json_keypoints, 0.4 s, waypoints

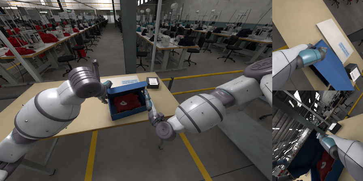R 626 -86 145, 57 82 -5, 82 -57 -6, 34, tips 73 128 92, 37 175 121, 6 190 126. L 641 -2 212, 31 -79 -53, -39 -62 69, 67, tips 79 -95 102, 37 -177 120, 7 -189 126. Base. Camera 223 -17 574, 76 -15 -63, -20 -98 0
{"right": {"points": [557.1, -184.5, 151.9, 603.6, -70.7, 147.1, 647.8, -101.8, 143.9], "thumb": [72.8, 127.7, 91.7], "index": [36.9, 174.9, 121.4], "middle": [6.1, 189.6, 126.1]}, "left": {"points": [603.8, 92.7, 275.3, 624.5, -28.8, 241.7, 658.2, 24.9, 181.8], "thumb": [79.3, -95.3, 101.6], "index": [37.0, -176.5, 120.5], "middle": [6.6, -189.3, 125.6]}, "base": [0.0, 0.0, 0.000]}

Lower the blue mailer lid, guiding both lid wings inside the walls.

{"right": {"points": [556.5, -184.6, 150.9, 602.6, -70.6, 145.9, 647.0, -101.6, 142.9], "thumb": [73.3, 128.0, 91.9], "index": [38.7, 176.5, 120.3], "middle": [6.0, 189.5, 126.2]}, "left": {"points": [592.1, 90.4, 259.3, 615.2, -29.0, 224.1, 649.8, 20.7, 170.7], "thumb": [75.6, -101.0, 95.5], "index": [36.7, -174.9, 122.6]}, "base": [0.1, 0.0, 0.000]}
